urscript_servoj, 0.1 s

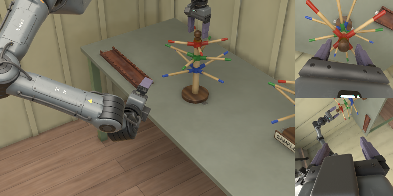R joints -35 73 7 105 -46 57 126, 309 -307 411, 11 98 -18, -33 -14 -93, 94. L joints 101 43 -128 104 -59 1 -161, 460 272 340, 0 0 -100, -77 64 0, 70. Torso joints 618. Base. Camera 494 -1316 1156, -13 79 -59, 99 14 -3
servoj([-0.6137, 1.2698, 0.1145, 1.8339, -0.7993, 0.9949, 2.2002]) # right
rq_move(0) # right
servoj([1.7663, 0.7542, -2.2314, 1.8158, -1.0278, 0.0150, -2.8170]) # left
rq_move(65) # left
set_torso([0.618])
set_base([0.000, 0.000, 0.0000])

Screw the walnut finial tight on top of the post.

servoj([1.8342, 0.7773, -2.2059, 1.8687, -1.0906, 0.0501, -2.7914]) # left
set_base([0.000, 0.000, -0.0003])
